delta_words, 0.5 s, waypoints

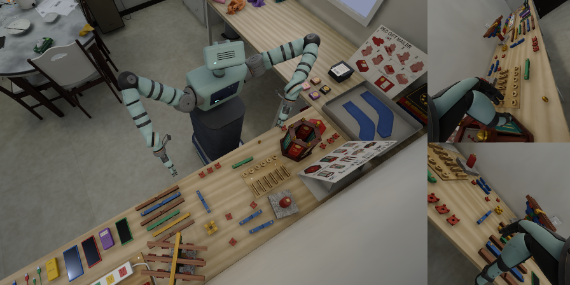R -278 1097 403, 0 100 0, 50 0 -86, 81, tips 13 -10 103, 18 89 104, 3 90 105. L 326 1046 639, 0 100 0, 31 0 95, 28, tips 12 -19 105, 18 -60 105, 3 -59 105. Base. Camera 2052, -4 90 44, 100 4 0

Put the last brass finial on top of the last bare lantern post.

R right 0 L left 84 down 169 near 14 cw 12 open 1t500500500i500500500m500500500 B500500500
